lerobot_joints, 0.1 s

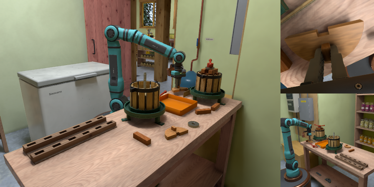R joints -76 -7 119 0 68 -135, 178 483 66, 0 0 -100, 53 -85 0, 13. Base. Camera 1661 273 500, -95 -5 -32, -6 100 0
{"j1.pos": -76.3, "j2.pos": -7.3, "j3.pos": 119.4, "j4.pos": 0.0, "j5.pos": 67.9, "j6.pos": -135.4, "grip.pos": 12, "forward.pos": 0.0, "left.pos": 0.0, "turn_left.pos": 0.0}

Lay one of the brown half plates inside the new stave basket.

{"j1.pos": -73.7, "j2.pos": -8.7, "j3.pos": 116.3, "j4.pos": 0.1, "j5.pos": 72.5, "j6.pos": -127.5, "grip.pos": 0, "forward.pos": 0.0, "left.pos": 0.0, "turn_left.pos": 0.0}
